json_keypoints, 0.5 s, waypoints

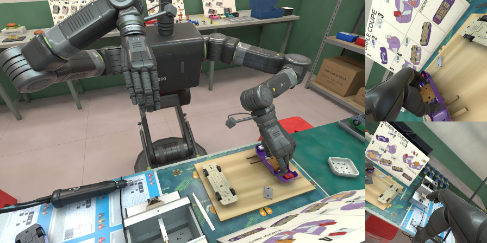R 449 -132 1052, 0 0 -100, 100 0 0, 96, tips 15 -12 123, 21 106 124, 4 106 125, -13 107 122, -28 104 102. L 570 224 797, -3 31 -95, -100 -3 2, 34, tips 15 -13 124, 15 -80 126, 6 -44 74, -10 -40 66, -22 -39 60. Base. Camera 907 -180 1312, -76 22 -61, 29 96 -2
{"right": {"points": [448.8, -132.0, 1171.5, 391.0, -132.0, 1051.5, 507.0, -131.9, 1051.6], "thumb": [14.9, -12.0, 123.1], "index": [21.1, 105.6, 124.2], "middle": [3.9, 106.3, 125.3], "ring": [-12.6, 106.7, 121.6], "little": [-28.2, 104.4, 102.2]}, "left": {"points": [573.7, 186.9, 910.8, 543.2, 223.7, 797.4, 597.1, 225.1, 796.2], "thumb": [14.5, -13.1, 124.3], "index": [14.9, -80.4, 125.5], "middle": [6.1, -43.5, 73.9], "ring": [-9.8, -40.1, 65.9], "little": [-21.6, -38.7, 59.8]}, "base": [0.0, 0.0, 0.000]}

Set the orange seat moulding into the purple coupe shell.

{"right": {"points": [448.7, -132.5, 1171.5, 390.9, -132.6, 1051.4, 506.9, -132.5, 1051.6]}, "left": {"points": [576.8, 142.7, 891.3, 542.3, 219.5, 801.6, 596.4, 221.6, 799.0], "thumb": [14.6, -12.7, 124.3], "index": [14.9, -80.5, 125.6], "middle": [6.2, -43.6, 73.6], "ring": [-9.9, -40.1, 65.5], "little": [-21.4, -38.6, 59.9]}, "base": [-0.1, 0.1, 0.000]}
